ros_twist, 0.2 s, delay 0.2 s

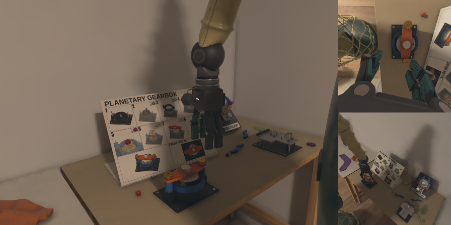R 479 -193 182, 1 0 -100, 82 -57 1, 70. Base. Camera 198 386 431, 56 -79 -26, -82 -57 -3

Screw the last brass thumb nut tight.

finished: true
